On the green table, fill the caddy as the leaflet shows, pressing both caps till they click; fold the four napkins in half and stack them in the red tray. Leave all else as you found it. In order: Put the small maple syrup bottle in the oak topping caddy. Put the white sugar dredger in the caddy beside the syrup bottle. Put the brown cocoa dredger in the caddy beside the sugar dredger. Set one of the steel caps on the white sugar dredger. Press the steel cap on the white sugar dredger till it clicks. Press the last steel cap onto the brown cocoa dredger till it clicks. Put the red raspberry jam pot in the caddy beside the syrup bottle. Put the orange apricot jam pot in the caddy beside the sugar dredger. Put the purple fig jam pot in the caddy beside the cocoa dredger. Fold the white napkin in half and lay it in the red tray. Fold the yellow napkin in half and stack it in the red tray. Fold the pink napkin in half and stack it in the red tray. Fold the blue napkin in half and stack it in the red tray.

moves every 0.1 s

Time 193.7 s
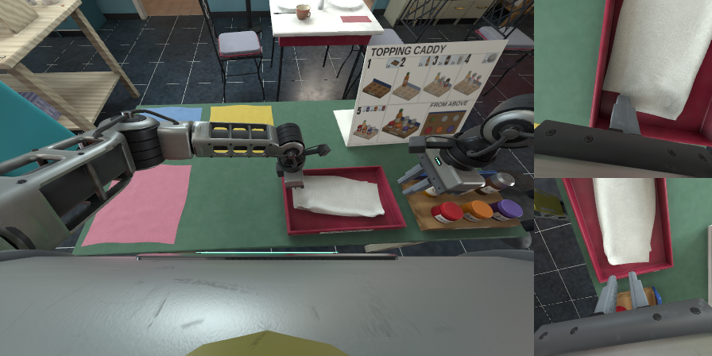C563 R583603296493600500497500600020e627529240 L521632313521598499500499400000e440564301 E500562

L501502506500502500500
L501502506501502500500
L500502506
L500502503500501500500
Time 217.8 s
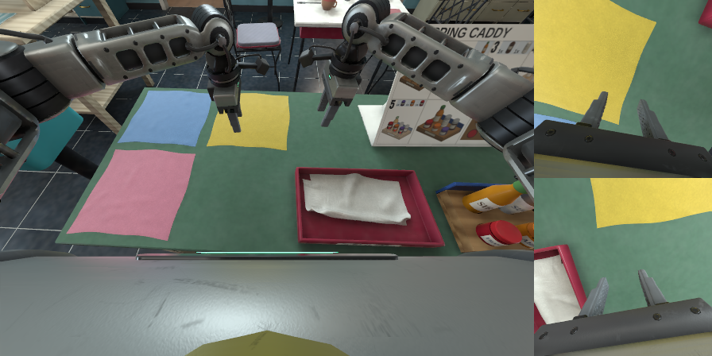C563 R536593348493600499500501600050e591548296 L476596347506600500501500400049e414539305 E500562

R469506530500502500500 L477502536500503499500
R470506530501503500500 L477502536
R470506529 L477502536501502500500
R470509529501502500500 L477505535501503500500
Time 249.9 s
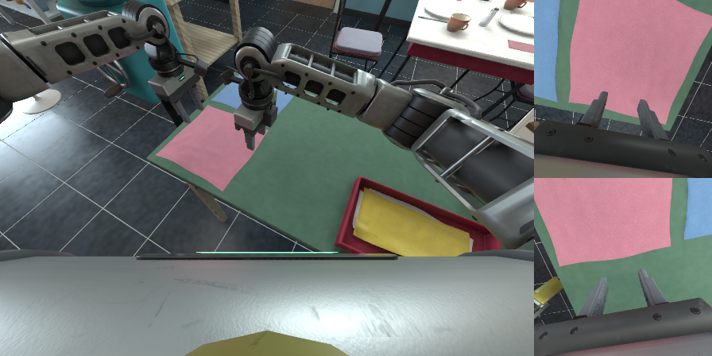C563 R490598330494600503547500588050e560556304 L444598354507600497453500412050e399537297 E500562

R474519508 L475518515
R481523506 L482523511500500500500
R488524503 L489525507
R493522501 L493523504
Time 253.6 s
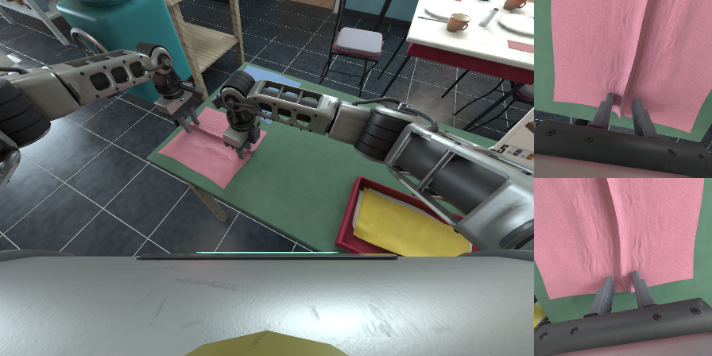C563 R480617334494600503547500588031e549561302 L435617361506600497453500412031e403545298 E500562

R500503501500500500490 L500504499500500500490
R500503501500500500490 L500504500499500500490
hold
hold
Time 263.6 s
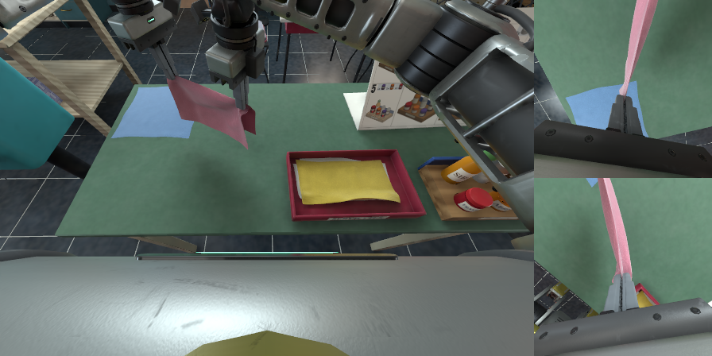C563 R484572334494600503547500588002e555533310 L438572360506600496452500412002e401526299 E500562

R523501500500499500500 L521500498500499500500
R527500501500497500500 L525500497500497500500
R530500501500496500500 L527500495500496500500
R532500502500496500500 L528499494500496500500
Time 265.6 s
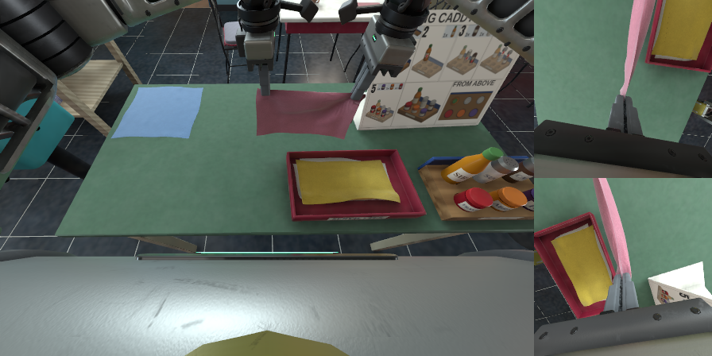C563 R550572341493600501507500600002e603534290 L497572345507600499493500400002e432526311 E500562

R530500502500496500500 L530500494500496500500
R530500502500497499500 L530501495500496499500
R530501501500497499500 L530502495500497499500
R530502499 L530502495500498500500
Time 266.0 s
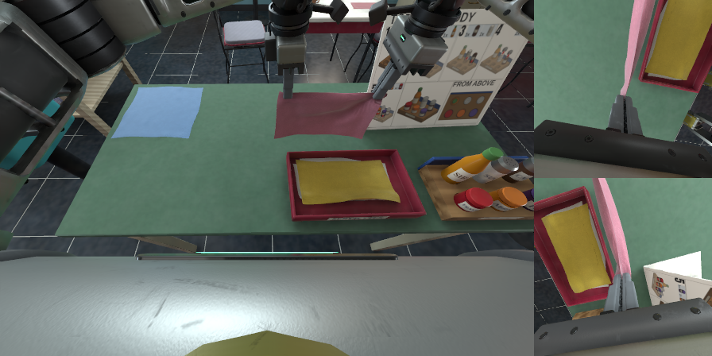C563 R564573342493600500500500600002e609534284 L512573342507600500499500400002e443526311 E500562

R530503497 L530503495
R528507495 L528507495
R525511492 L524511493
R518516487501500500500 L517516487502500500500
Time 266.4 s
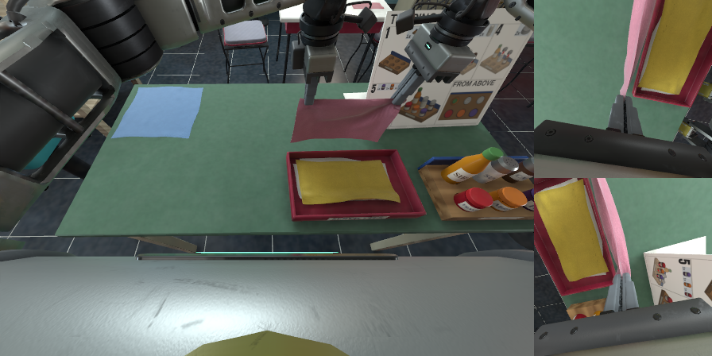C563 R575575340493600500500500600002e614534277 L523575340507600500500500400002e454527310 E500562

R510519483503500500500 L510519482504500500500
R504519479505499500500 L504519478505500500500
R501518476507500500500 L501518477507500500500
R500518475507500500500 L500518476507500500500
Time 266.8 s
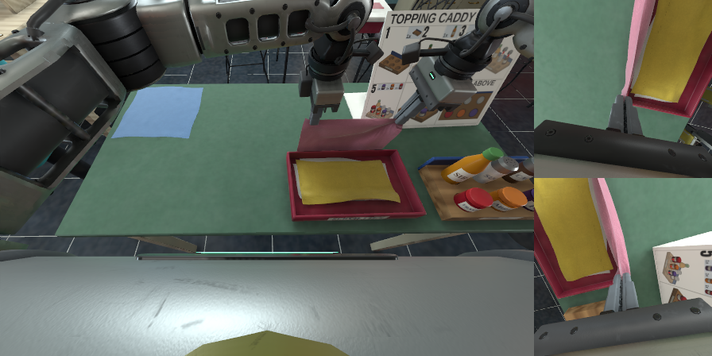C563 R579584331493600507500493600002e620535265 L527584330507599508500508400002e453530310 E500562

R501518475507500500500 L500518476507500500500
R501518476507500500500 L500518476507500500500
R500517476507500501500 L500518475507500500500
R500518475507500501500 L500517475507500500500
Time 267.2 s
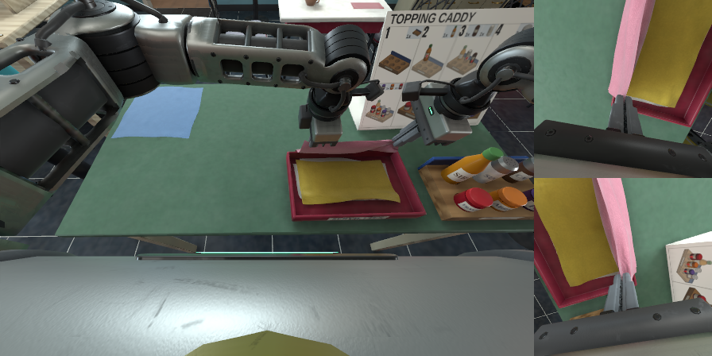C563 R579590322494598517499483599002e625533252 L527591321507598517500517401002e451533310 E500562

R501518475507500500500 L501517476507500500500
R501518476508500500500 L501518476507500500500
R501518476507500500500 L500518475507500500500
R501518476507500500500 L500518475507500501500
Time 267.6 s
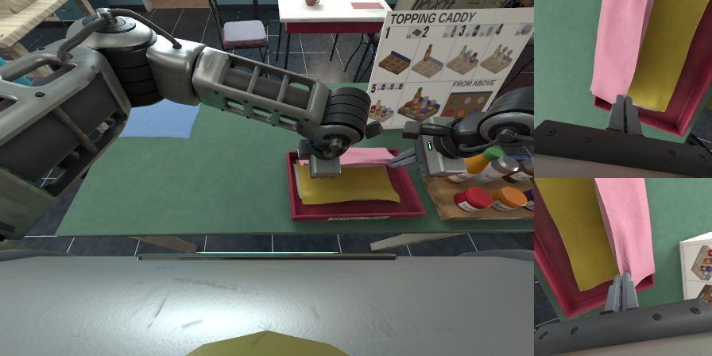C563 R579598311493596528499472596002e627528239 L527598310507596528500528404002e453536310 E500562

R501517476507500500500 L500518476507500501500
R501516477507500500500 L500516478507500500500
R500514480506500500500 L500514480506500500500
R500513483505500500500 L500513483505500500500
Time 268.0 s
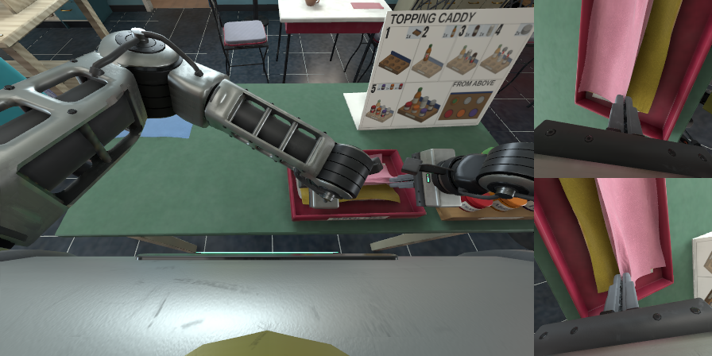C563 R579606300493592539499461592002e627523231 L527606300507592539500539408002e459539308 E500562

R501511485504500500500 L500512485504500500500
R501509487504500500500 L500509487504500501500
R500507490503500500500 L500507489503500501500
R500506492502500500500 L500506492502500500500
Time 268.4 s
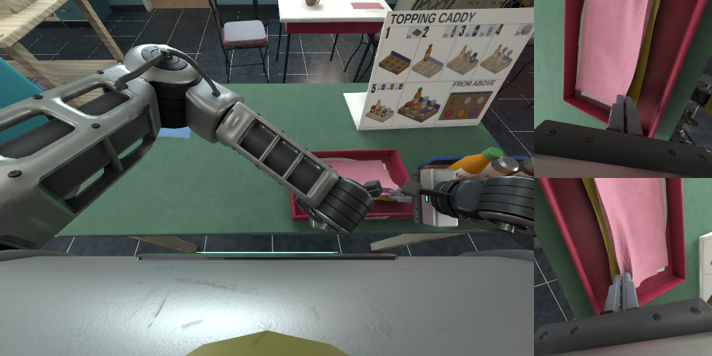C563 R579610294493590544499456590002e626521228 L527610294507590544500544410002e464542306 E500562

R500504495502500500500 L500504495
R500502497 L500502497501500500500
hold
L500500500
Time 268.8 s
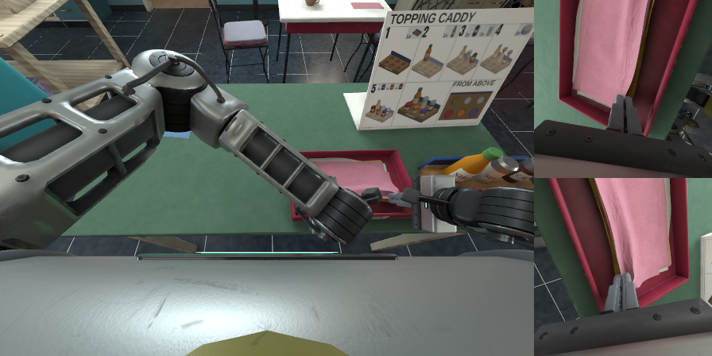C563 R579612293493589545499454589002e626521228 L527612292507589545500545411002e465543306 E500562

hold
hold
R500497502499500500500 L500496501499500500500
R500493503498500500500 L500493503498500500500
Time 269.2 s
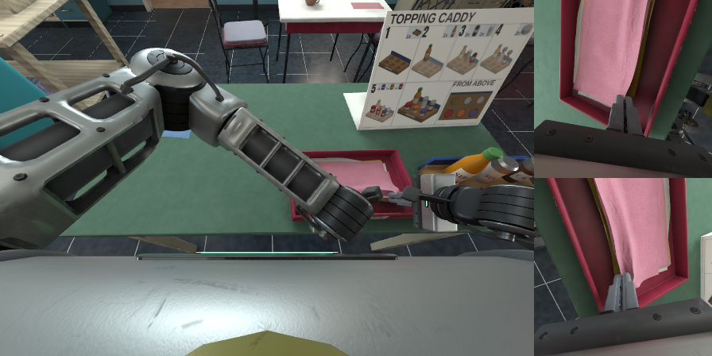C563 R579611293493589545500455589002e626520228 L527611292507589545500545411002e465543306 E500562

R501489504496500500500 L500489504497500500500
R501485505495500500500 L500485505495500500500
R500483507493500500500 L499482507493500500500
R500482509492500500500 L499481509492500500500
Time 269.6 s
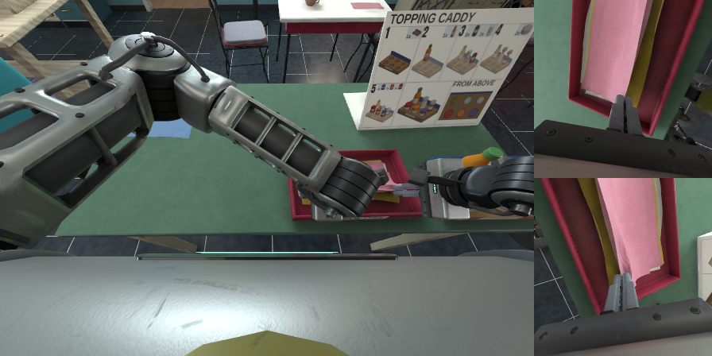C563 R579604296493593536500464593002e626519228 L527604295507593537500537407002e461540308 E500562

R500483511491500499500 L500482511491500500500
R500485512491500499500 L500484511491500500500
R499487513491500500500 L500486512491500500500
R500488513492500500500 L499487513491499500500
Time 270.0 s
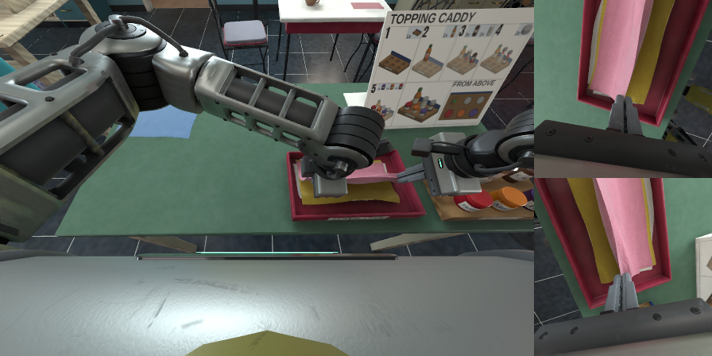C563 R579598300493597525499475597002e627524233 L527598299507596525500525403002e455537309 E500562

R500489514491500500500 L499487514491499500500
R500490515491501500500 L499488515492500500500
R500491517491501500500 L500490517492500500500
R500492517492500499500 L500490518491500500500
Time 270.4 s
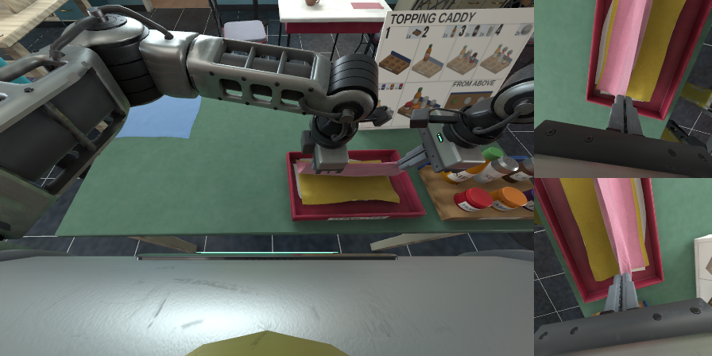C563 R579593307493599511500489599002e627530243 L527592307507599511501511401002e452535310 E500562

R500493518492500499500 L499491518492500500500
R500493518493500500500 L499493518493500500500
R500493517495500500500e494505523 L500494517495500500500
R500495514496500500500 L500495515496500500500
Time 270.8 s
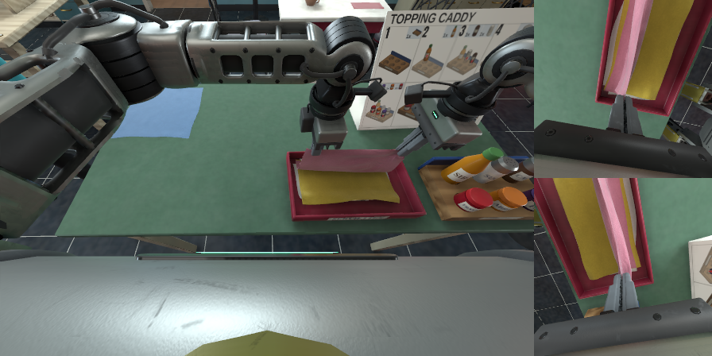C563 R579590315493600501500499600002e624535254 L527589314507600501501501400002e451535310 E500562

R500496512 L500495512
R500497510 L499496510
R500497507500500499500 L500497507
R500498505 L500498505
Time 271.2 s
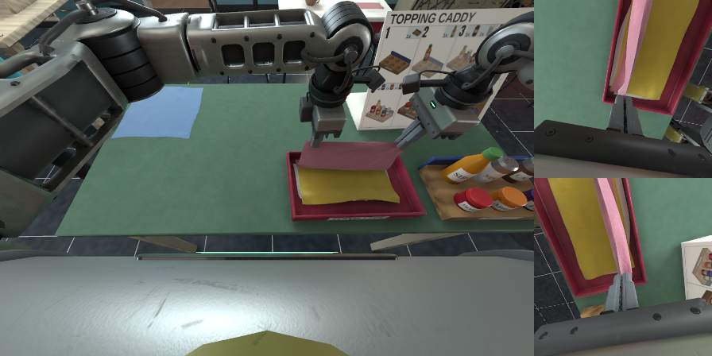C563 R579589319493600500500500600002e623536258 L527587318507600500501500400002e451534310 E500562

R500499503 L500499503
hold
hold
hold
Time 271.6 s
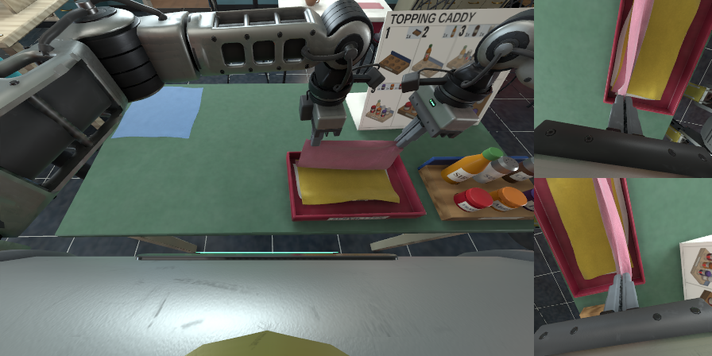C563 R579589319493600500500500600002e623536259 L527587319507600500501500400002e451534310 E500562

hold
hold
hold
hold
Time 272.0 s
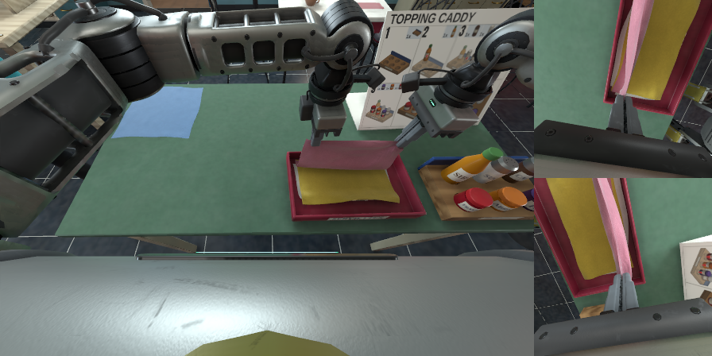C563 R579589319493600500500500600002e623536259 L527587319507600500501500400002e451534310 E500562

hold
hold
hold
hold
hold
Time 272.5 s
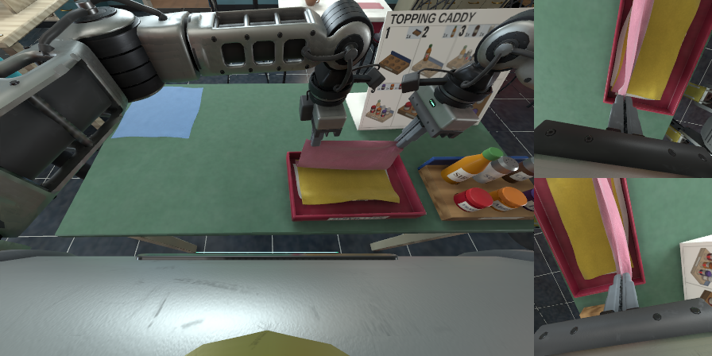C563 R579589319493600500500500600002e623536259 L527587319507600500501500400002e451534310 E500562

hold
hold
hold
R500502501 L500501504
R500505502500500501500 L499502508
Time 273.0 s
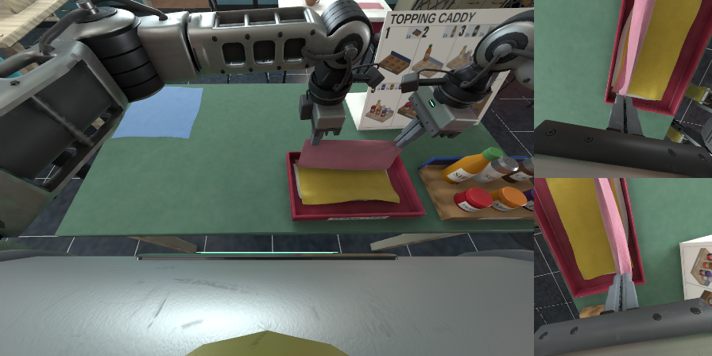C563 R579589319493600500500500600002e623536259 L527587320507600500501500400002e451534310 E500562

R500508501 L500505504
R500509498 L500508498
R501508494 L500508493
R501506491 L500507491500500501500
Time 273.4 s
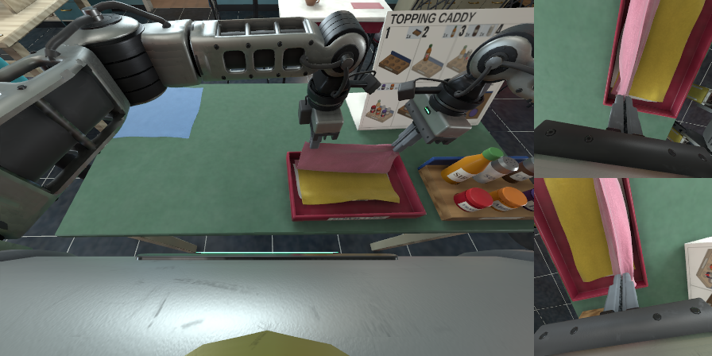C563 R579593318492600500500500600002e623537258 L527590319507600500501500400002e451535310 E500562

R500506490501500500500 L500507490
R500507489502500500500 L500508488502500500500
R501511486504500500500 L500512485504500500500
R501516482506500500500 L500516481506500500500
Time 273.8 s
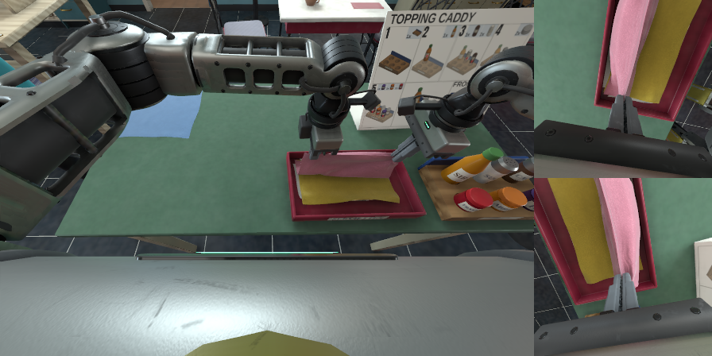C563 R579596313492600503500497600002e625535252 L527594314507600503501503400002e451537310 E500562

R501518481508500500500 L500518479508500500500
R500517481509500500500 L500519479509500500500
R500516481508500500500 L500518480508500500500
R500515481507500500500 L500517480507500500500
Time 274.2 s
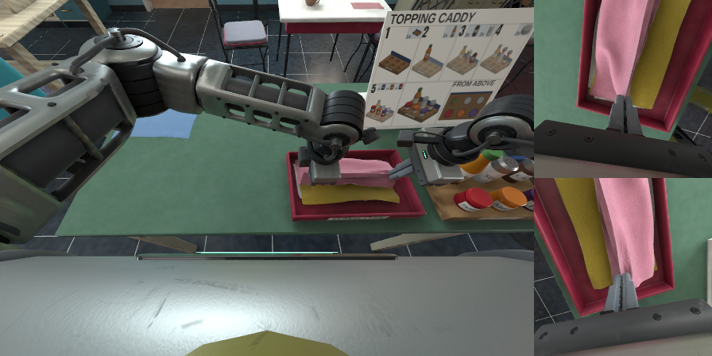C563 R579604304492598517499483599002e627531242 L527603304507598517501517401002e452540309 E500562

R500513483507500500500 L500515482507500501500
R501511485507500500500 L500513485507500501500
R501509488505500500500 L500511488505500500500
R500507491503500500500 L500508491
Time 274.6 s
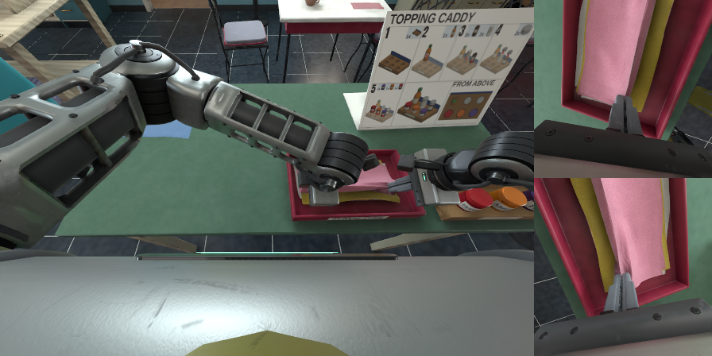C563 R579609299493597525499475597002e627526236 L527608298507597525501525403002e456542308 E500562

R500505494 L500506493501500500500
R500504495 L500504495
hold
hold
hold
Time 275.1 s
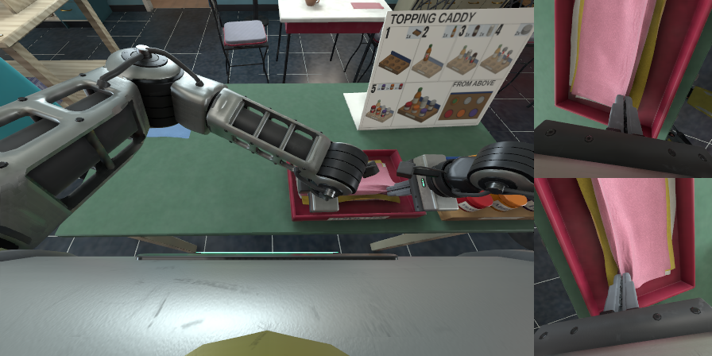C563 R579610296492596526499474597002e627525234 L527610296507596526501526403002e457543308 E500562

R501500500500500500518 L500500500500500500518
hold
R500500500
hold
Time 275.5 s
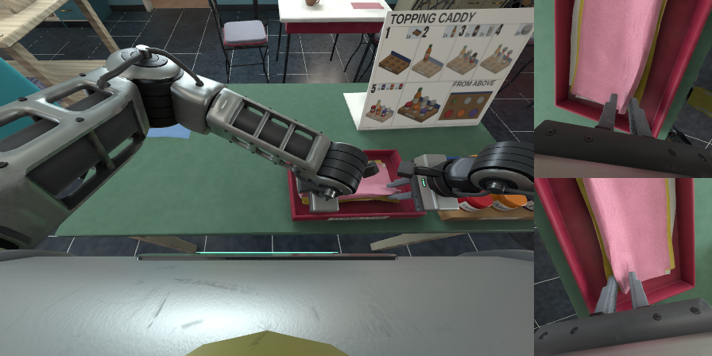C563 R579610296492596526499474597020e627525234 L527610296507596526501526403020e457543308 E500562

R500499500 L500499500
R500498500 L500498500
R500497500 L500497500
R500495499499500500500 L500495500499500500500
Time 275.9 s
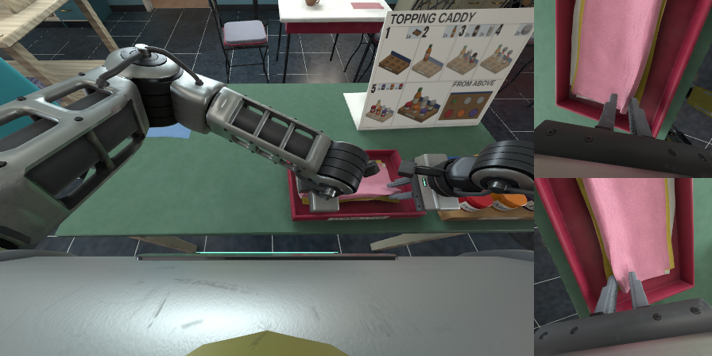C563 R579610296492596526499474597020e627525234 L527609296507596526501526403020e457543308 E500562

R500490498498500500500 L500490498498500500500
R499485498498500500500 L500485497498500500500
R498480499497500500500 L498480499497500500500
R495476502495500500500 L495476503495500500500
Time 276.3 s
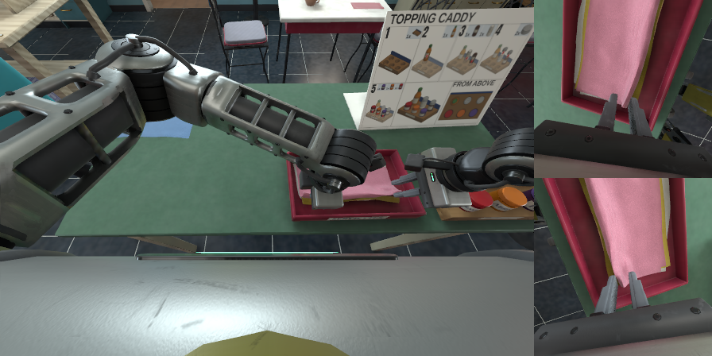C563 R579603296492597522500478597020e627523233 L526603295507597522501522403020e456540309 E500562

R490476510493500500500 L489475510493500500500
R483478519492500500500 L483478519492500500500
R478481524491500499506 L478482525491500500506
R475483525491501499500 L474484525491500500500
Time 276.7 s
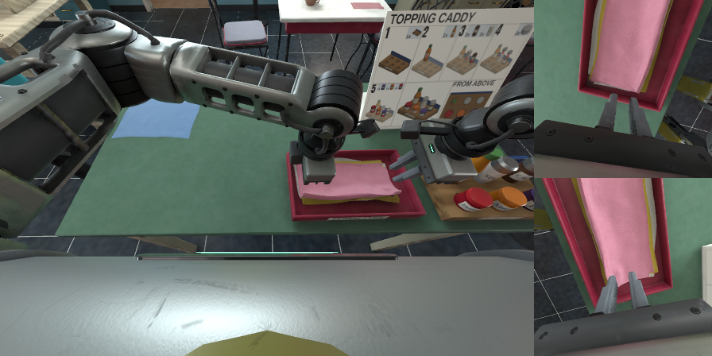C563 R573594303493599511500489599020e626532245 L520593303507599511501511401021e445536311 E500562

R472486523492500500513 L471487523492500500511
R469488520493500500500e481519550 L468489520493500500500
R466491517495500499507e480514546 L466491517495500500507
R464493514e478512541 L464493514
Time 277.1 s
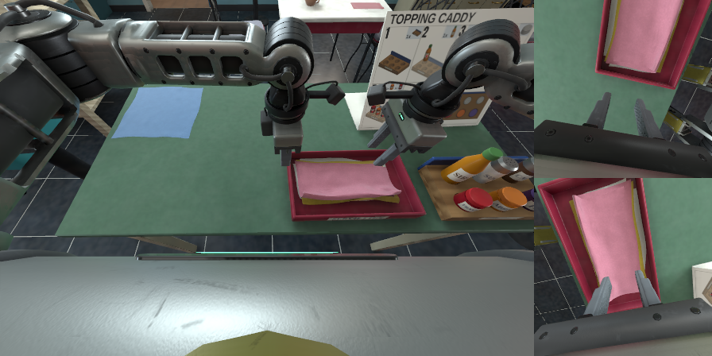C563 R559588312493600500500500600040e619540266 L506588311507600501501501400039e430534310 E500562

R464495512499500500507e478509536 L463495512499500500508
R463495511 L462495510
R463495511500500500503 L462496510
R463496510 L462496510
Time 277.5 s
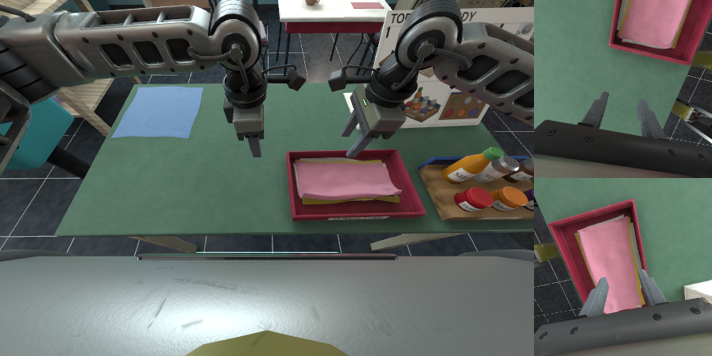C563 R543586317493600499500501600050e609544282 L490586317507600500501500400047e415533306 E500562

R465496510 L464496509
R468497509 L468496509
R473497507 L473497507500500501503
R478498506 L478498506
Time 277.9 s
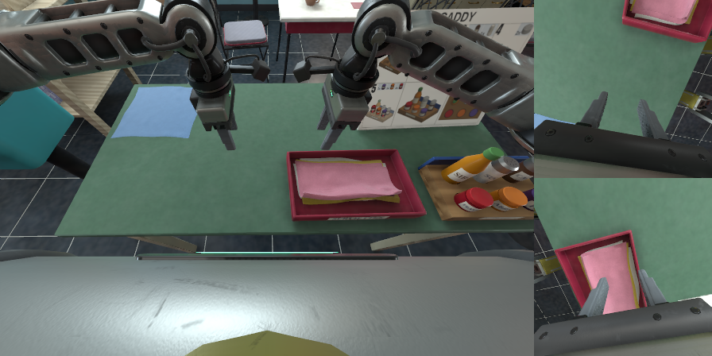C563 R530584321494600499500501600050e598545292 L476584320507600500501500400050e403532300 E500562

R483498505 L483498505
R488498504 L487499504
R492499502 L492499502
hold
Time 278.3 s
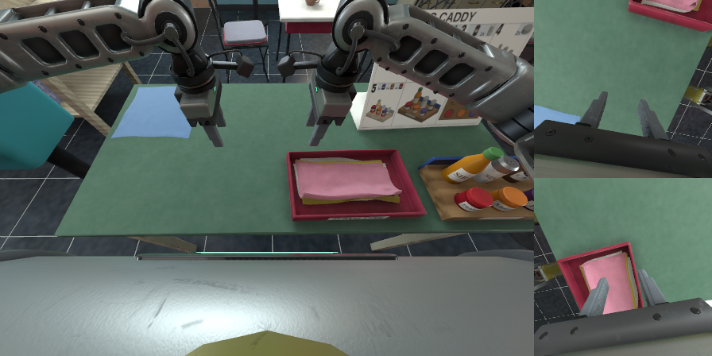C563 R524583322493600499500501600050e592545296 L470583322507600500501500400050e399531298 E500562

hold
hold
B499500498
B497500491
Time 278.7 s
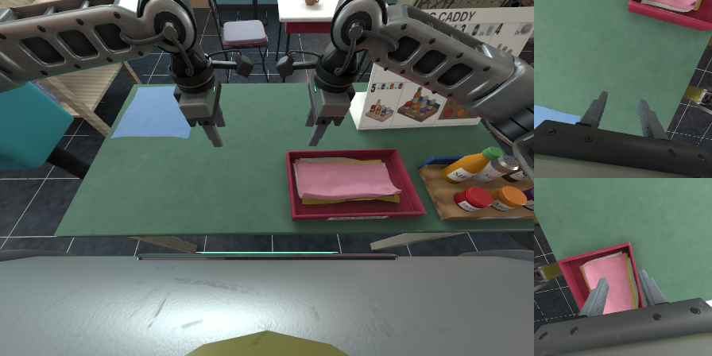C563 R524583322493600500500500600050e592545296 L470583322507600500501500400050e398531297 E500562

B494500481
B491500471
R501500500 B487500462
L501500500 B484501453
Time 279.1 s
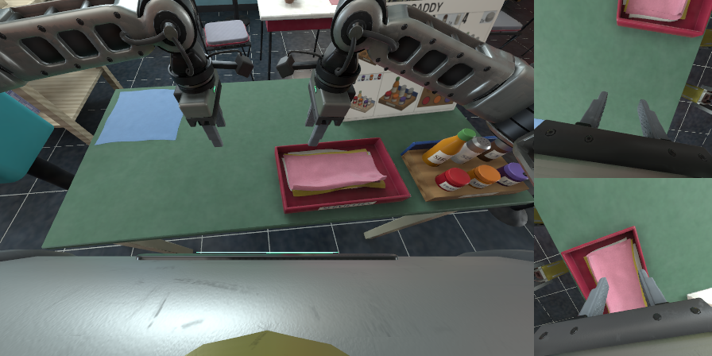C563 R524584322493600500500500600050e591545298 L470583322507600500501500400050e397531297 E500562

B482501445
R501500499 L500500500500501500500 B480501438
L500500500 B478501432
B476502427
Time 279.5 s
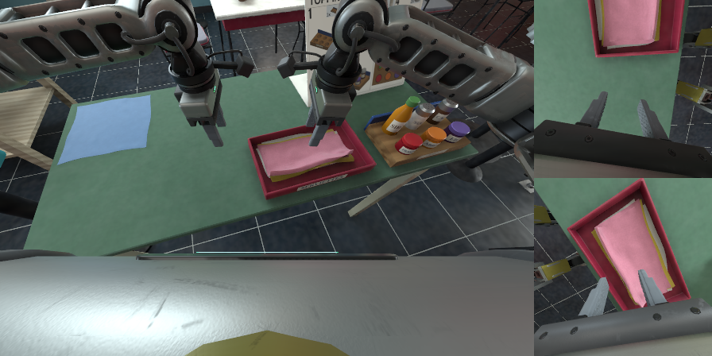C563 R524584322493600500500500600050e591545299 L470583322506600499500499400050e397531296 E500562

B474502424
L500500500 B474502421
B474502420
B474502419
